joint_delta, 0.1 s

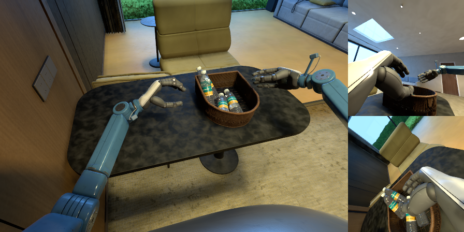R joints 17 60 -5 71 111 -47 35, 803 -642 989, 42 87 -27, 81 -49 -32, 45, tips 21 33 176, 30 99 178, 5 100 178, -18 101 173, -39 103 155. L joints 34 -1 -26 65 116 -54 -57, 771 -215 974, -16 -94 -29, -54 33 -78, 45, tips 21 -33 176, 30 -99 178, 6 -99 178, -18 -101 173, -39 -104 155. Torso joints 400. Camera 136 -25 1515, 68 -17 -72, -25 -97 0

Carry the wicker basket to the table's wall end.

R592481451474333472638501t500500500i500501500m501501500r500500500l500500500 L526502469498454516483501t500500500i500499500m500499500r500500500l500500500 T501
